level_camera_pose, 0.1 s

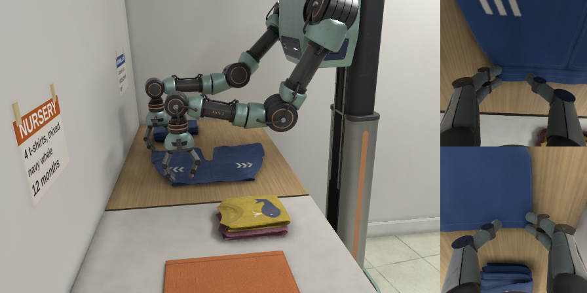R -255 485 1388, 0 100 0, -100 0 -9, 40, tips 0 -29 145, 12 28 146, -12 28 146. L -142 485 1102, 0 100 0, 100 0 9, 40, tips 0 29 146, 12 -28 147, -12 -28 147. Base. Camera 518, -1 33 94, 100 4 0
R436621597500600500400500491040t500500500i500500500m500500500 L464621525500600500600500509040t500500500i500500500m500500500 B500500500

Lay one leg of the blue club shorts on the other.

R436623597500600500400500491040 L464623525500600500600500509040
